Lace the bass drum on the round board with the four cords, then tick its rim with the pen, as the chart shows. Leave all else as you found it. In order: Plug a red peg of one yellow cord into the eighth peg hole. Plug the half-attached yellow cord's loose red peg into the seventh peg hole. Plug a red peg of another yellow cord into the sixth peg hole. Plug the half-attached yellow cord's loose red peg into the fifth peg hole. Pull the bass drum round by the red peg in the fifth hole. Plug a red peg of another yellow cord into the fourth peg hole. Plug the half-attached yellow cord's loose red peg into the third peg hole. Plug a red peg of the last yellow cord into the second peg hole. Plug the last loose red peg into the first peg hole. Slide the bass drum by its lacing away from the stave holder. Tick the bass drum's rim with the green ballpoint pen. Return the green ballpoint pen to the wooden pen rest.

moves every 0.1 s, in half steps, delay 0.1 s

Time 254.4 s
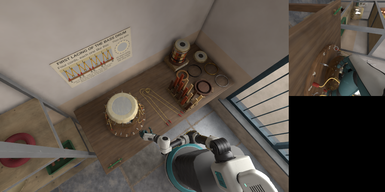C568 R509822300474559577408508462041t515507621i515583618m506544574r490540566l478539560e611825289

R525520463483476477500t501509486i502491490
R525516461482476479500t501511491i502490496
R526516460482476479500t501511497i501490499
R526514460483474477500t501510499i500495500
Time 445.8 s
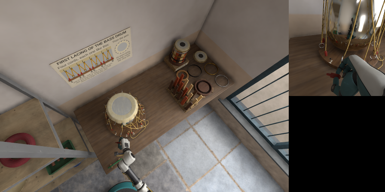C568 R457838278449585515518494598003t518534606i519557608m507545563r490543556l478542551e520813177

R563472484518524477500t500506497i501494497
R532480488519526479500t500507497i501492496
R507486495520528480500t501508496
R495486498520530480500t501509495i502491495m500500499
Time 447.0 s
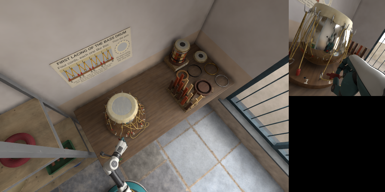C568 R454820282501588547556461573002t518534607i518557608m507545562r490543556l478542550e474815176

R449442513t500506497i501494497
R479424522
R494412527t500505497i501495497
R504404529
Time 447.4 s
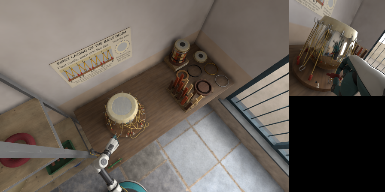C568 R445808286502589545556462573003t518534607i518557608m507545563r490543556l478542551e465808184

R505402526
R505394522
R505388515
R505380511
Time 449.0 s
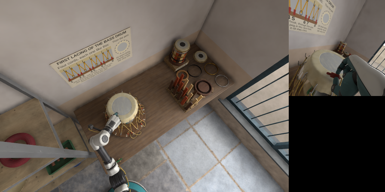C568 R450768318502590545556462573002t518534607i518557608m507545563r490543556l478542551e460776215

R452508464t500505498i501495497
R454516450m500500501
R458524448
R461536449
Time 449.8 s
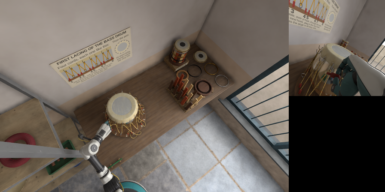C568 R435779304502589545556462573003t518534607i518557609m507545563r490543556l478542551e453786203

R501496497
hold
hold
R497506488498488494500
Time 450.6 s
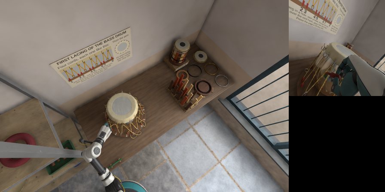C568 R435782301501590543538460583003t518534607i518557609m507545563r490543556l478542551e456793200

R506508484495462485500
R506508484497462484500
R506508484498464486500
R506508484495464485500
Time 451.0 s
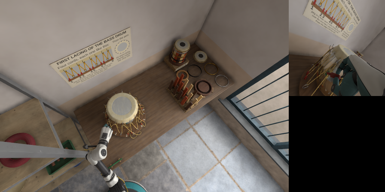C568 R436785298500591541511460591002t518534607i518557608m507545563r490543556l478542551e462798198

R508508483495464485500
R506508484495464485500
R507508482495464485500
R505506482495464485500
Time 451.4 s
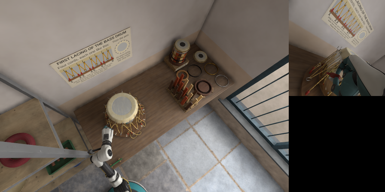C568 R438787295500593538482463591002t518534607i518557608m507545563r490543556l478542551e469801198

R506508484496464486500
R506508484496464486500
R506508484495464485500
R506508484495464485500
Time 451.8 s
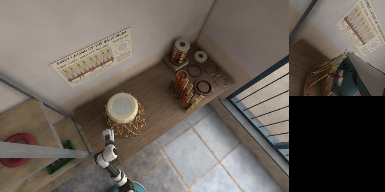C568 R439790292501594535456469584002t518534607i518557609m507545563r490543556l478542551e476802200

R506508484495464485500
R506508484495464485500
R506508484495464485500
R506508484495464485500
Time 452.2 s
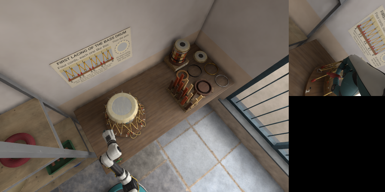C568 R440792290503594533433477571002t518534607i518557609m507545563r490543556l478542551e484801203

R505508482495462485500
R505506482496464486500
R506508484495464485500
R506508484495464485500
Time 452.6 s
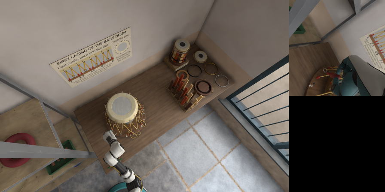C568 R442795287505595532415488551002t518534607i518557609m507545563r490543556l478542551e490800205

R504508485495464485500
R505512482498466486500
R504518483503470486500
R501534482514480487500
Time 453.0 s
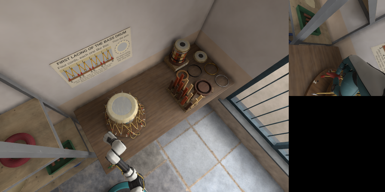C568 R443798284508594532404498529002t518534607i518557609m507545563r490543556l478542551e493798207

R497546482528492488500
R496558480535498489500i501494497
R494560481537500490500
R494562485537500490500
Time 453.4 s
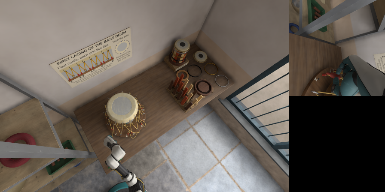C568 R443809281513584552403500525003t518534607i518557609m507545563r490543556l478542551e492809194

R495560493537500490500t500506497i501493496
R494558511533502495500t500507496
R493554529528502499500t500508496i502491495m500500499
R491552541527500501500t500509495
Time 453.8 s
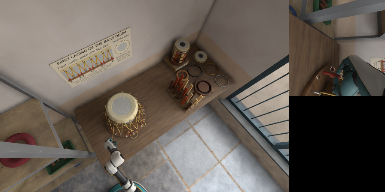C568 R442821284517570569403497526002t518534607i518557609m507545563r490543556l478542551e491815182

R490550543525500502500t500510495i502490494
R492540536520500502500
R494526527516500502500
R497512512t501510495
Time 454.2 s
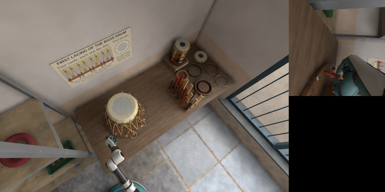C568 R440830292516560579403493525002t518534607i518557609m507545562r490543556l478542551e490816180

Rt501509496i502491495
Rt500506497i501494496l500500499
R499496498t500505498i501494497
Rm500500501l501500500
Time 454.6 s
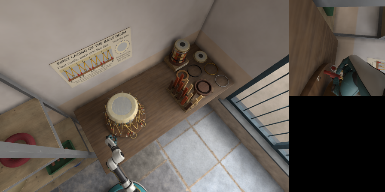C568 R440830293516559579403492525002t518534607i518557608m507545562r490543556l478542551e489816180

Rl500500501
hold
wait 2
R501502506504502498500
R503508518508504494500
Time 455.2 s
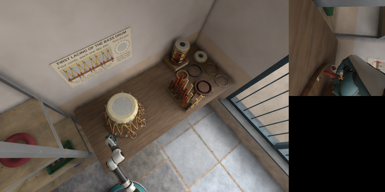C568 R440831294516558580404492525002t518534607i518557609m507545563r490543556l478542551e489816180

R505516531513506490500
R506520539514506487500
R506520539512504488500l501500500
R506518530509502492500
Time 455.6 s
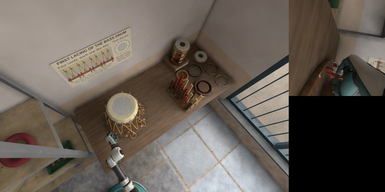C568 R441835302523550583404497529002t518534607i518557609m507545563r490543556l478542551e486814184

R505512517
R504506509
hold
hold
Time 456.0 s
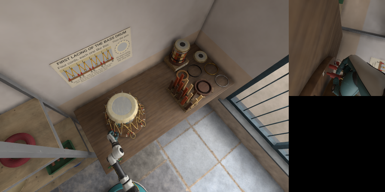C568 R442837305524548584404498529002t518534607i518557609m507545563r490543556l478542551e485813186

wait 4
R499498498
hold
R499500498
R499502498
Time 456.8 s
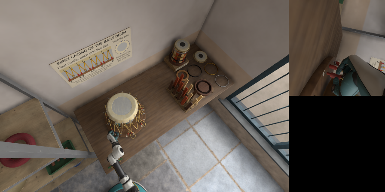C568 R442837305524548584404498529002t518534607i518557609m507545563r490543556l478542551e485813186

R499504498
R499502498
R499502498
R501502497
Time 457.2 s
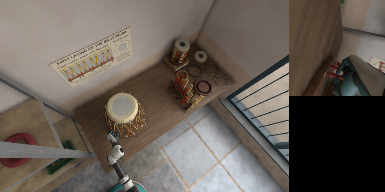C568 R442839305524548584404498529002t518534607i518557609m507545563r490543556l478542551e485813186

R501504497
R501504497
R499504498r500500501
Rt501506497i502493496
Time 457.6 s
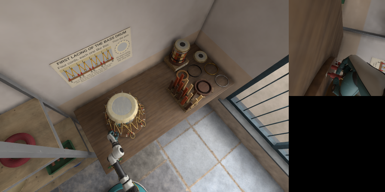C568 R442839305524547585404498529002t517534607i518557609m507545563r490543556l478542551e484813186

Rt501507497r499500500
Rt501508497i502491495r500500499
Rt501509496i501490494m500500499
Rt502510495i501489493
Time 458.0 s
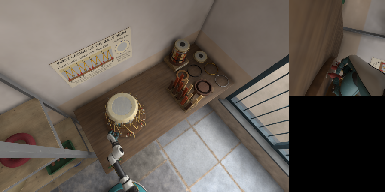C568 R442840305524547585404498529002t517534607i519557609m507545563r490543556l478542551e484813186

Rt502509496i501490494
R501498497t501504498i501495497
Rt500499500i501500500m500500501
Rt500497500i500503500
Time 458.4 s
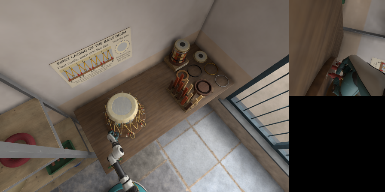C568 R442840305524548585404498529002t516534607i518557609m507545562r490543556l478542551e484813186

Rt500495502i500505500
Rt500493501i499508499m500499504r500498502l500499502
Rt501498499i499506499m500499507r500497504l500499503
Ri499503500m500499507r500498506l501497504
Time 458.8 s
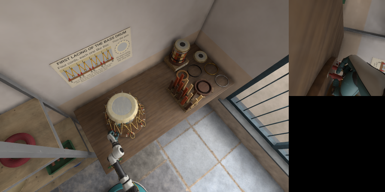C568 R442840305524548584404498529011t516528608i518563608m507544565r490542557l478541552e485813186

Rt501502499m500500506l501499505
Ri500499500m500500504r500500503l500500503
R498496501r500500502l500500503
R499494503m499500502r500500502
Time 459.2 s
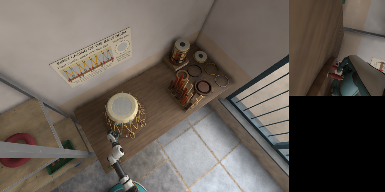C568 R442840305524548584404498529010t517529606i517565608m507544573r490540563l478540557e484813186

R499494503r500500502
Rr500500502l500500501
Rr500500502
hold
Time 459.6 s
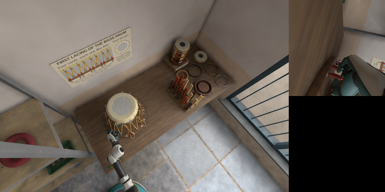C568 R442840306524548584404498529010t517529606i518564608m506543574r490540566l478539559e484813186

hold
Rt500505500i500495500
hold
Ri501495500
Rt500498500i501494500
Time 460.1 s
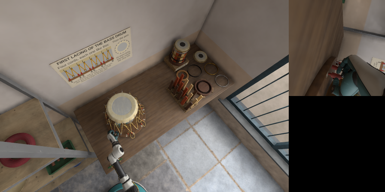C568 R442840306524548584404498529004t517533607i518560608m506543574r490540566l478539559e484813186

hold
Rt500499499i500498499
Rt501511495i501492494m500500498r500500498l501500499
Rt502517491i502488491m501500497r500500497l501500497
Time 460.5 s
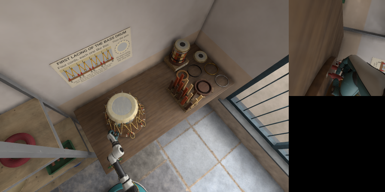C568 R442840306524548584404498529003t517532606i519556607m506543574r490540566l479539559e484813186

Rt501510495i501493495
Rt501511495i501491495m500500497r500500497
Rt501512495i499488494m500500497r500500497l501500498
Rt502512494i502488493m500500497l501501498
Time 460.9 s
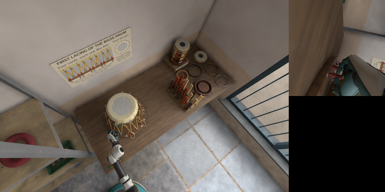C568 R442840305524548584404498529002t517534606i518557608m506543570r490540562l479539556e484813186

Rt503515492i503486491m500500497r500500497l500501498
Rt503517490i504484489m500500497r500500497l500500498
Rt503519488i504482487m500500497l500500498
R499500498t504521486i505480485m500500497r500501498l500500498
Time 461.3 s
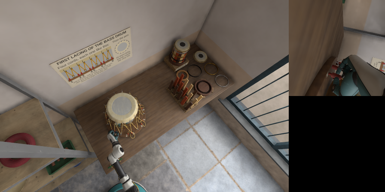C568 R442840305524548584404499529002t517534606i518557608m507544566r491540559l479540553e484813186

R499504498t504522486l500501498
R499510498i505479484m500501498r499501498
R497514497500502500500r499501499l500501499
R497516497
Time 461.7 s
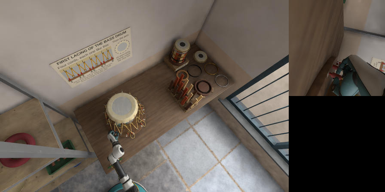C568 R442841305525547585404499529002t517534606i518557608m507544563r490541557l479541551e484812186

R497518499
R499522498r500502499l500501500
R499524498
R497526499
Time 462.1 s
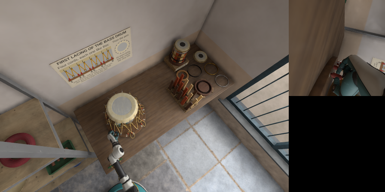C568 R442842305525546585404498529001t516535606i518557608m507545563r490543556l478542551e484812186

R497526499
hold
hold
hold
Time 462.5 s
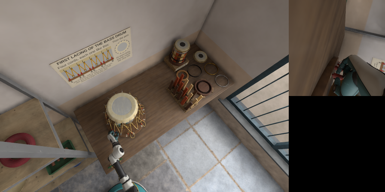C568 R442843305525546585404498529001t514535606i518557608m507545563r490543556l478542551e483812186

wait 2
R499524498
R499526498
R499528498
R499532498
R499532498
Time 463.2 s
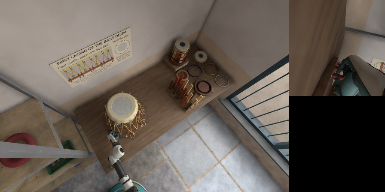C568 R442843305525546585404498529001t514535606i518557608m507545563r490543556l478542551e483812187

hold
R499526498
hold
hold
hold
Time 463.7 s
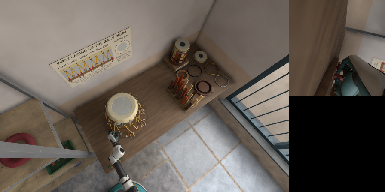C568 R442844306524546585404497528001t513535606i519557608m507545563r490543556l478542551e483812187

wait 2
R499522498t506519488i504481487
R499520498t503509495i502491495
R499514498t500499500i500501500
R499506498t500497501i499502500
R498494501t501495501i499504500
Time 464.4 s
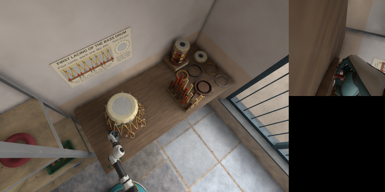C568 R442845305525547585404498529002t512534606i519558608m507545563r490543556l478542551e483812186

R500484500t502494501i499507500m500499504r500499502l500499501
R499476498t504494501i499508500m500499507r500500504l501498505
R501470497t504497500i499507500m500499507r500499504l500499503
R503472497t503501499m500500506r500498506l501498505
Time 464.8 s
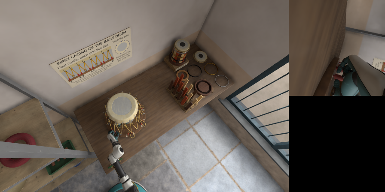C568 R442843306525548584404499529012t515527607i518565607m507543568r490542559l478540554e484813186

R503472497t501503499i500501500m500500504r500498505l500499504
R501474497i500499501m500500503r500500503
R501474497i500498500r500500502
R501478497i500498500r500500502l501500501
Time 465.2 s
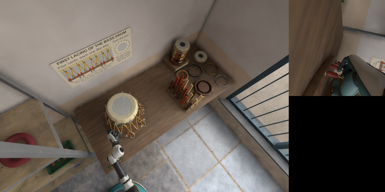C568 R442838305525548584404498529011t517529606i517567608m507543573r490541564l478539558e485813186

R501482497i500498500l501500501
hold
hold
hold
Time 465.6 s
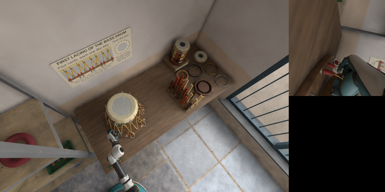C568 R443835305525547584404499529009t517530606i518564608m507543574r490541566l479539559e485813186

Rt501504500i501495500
hold
Rt500504500i500495500
Ri501495500
Rt500502500i501495500
